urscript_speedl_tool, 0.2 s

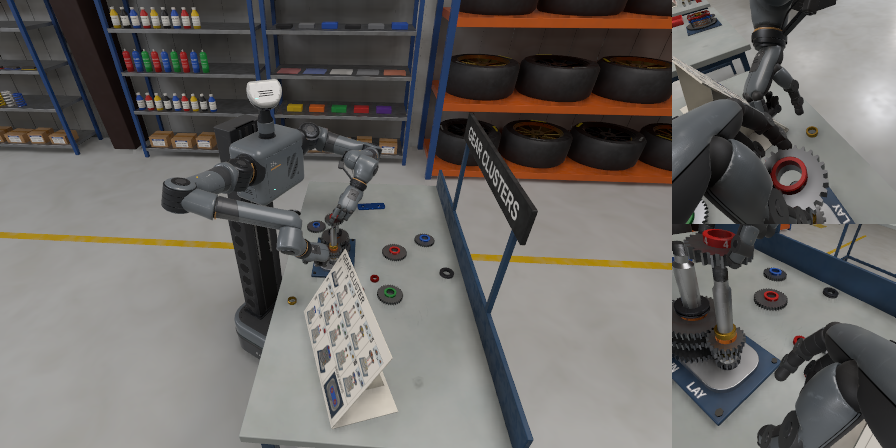R -77 871 996, -16 91 39, 97 7 25, 29, tips 17 15 123, 26 78 125, 6 44 75, -13 40 66. L -3 784 1138, -40 91 13, 22 -5 97, 39, tips 15 -9 124, 27 -84 125, 6 -45 64, -14 -42 57. Base. Camera 1881, 0 58 81, 100 0 0

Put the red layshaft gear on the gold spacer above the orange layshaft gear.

speedl(in_tool([0.000, 0.000, 0.000, 0.00, 0.00, 0.00]), a=5) # right
rq_move(179) # right
set_thumb([0.000, 0.000, 0.000]) # right
set_index([0.000, 0.000, 0.000]) # right
set_middle([0.000, 0.000, 0.000]) # right
set_ring([0.000, 0.000, 0.000]) # right
speedl(in_tool([-0.024, -0.003, 0.066, 0.00, 0.00, 0.00]), a=5) # left
rq_move(190) # left
set_thumb([0.000, 0.000, 0.000]) # left
set_index([0.000, 0.000, 0.000]) # left
set_middle([0.000, 0.000, 0.000]) # left
set_ring([0.000, 0.000, 0.000]) # left
set_base([0.000, 0.000, 0.00])
